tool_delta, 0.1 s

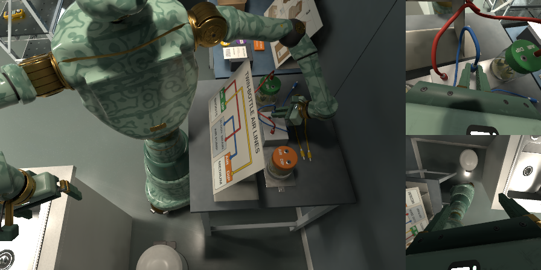R -391 638 154, 0 100 0, -93 0 -36, 110. L 255 970 603, -69 65 33, 43 0 90, 14. Base. Camera 1959, -4 89 46, 100 5 0

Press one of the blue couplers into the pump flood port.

R500500500 L498501502499500500486 B500500500
